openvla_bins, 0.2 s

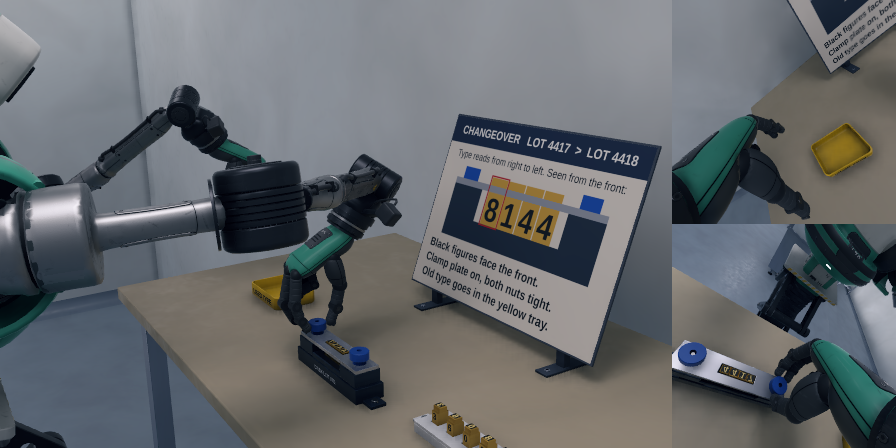R -29 140 1164, 5 96 27, -95 13 -29, 24, tips 15 26 124, 25 65 126, 7 64 125, -10 43 56, -22 42 51. L -155 -27 1445, 4 96 26, -88 16 -46, 96, tips 15 12 123, 23 -106 124, 6 -106 125, -10 -40 66, -21 -39 60. Base. Camera 511, -4 -96 -27

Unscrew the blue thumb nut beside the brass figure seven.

128 128 128 131 216 153 80 128 126 128 128 130 128 128 130 128 128 128 128 128 128 128 128 128 128 128 128 128 255 128 128 128 128 128 128 128 128 128 128 128 128 128 128 128 128 128 128
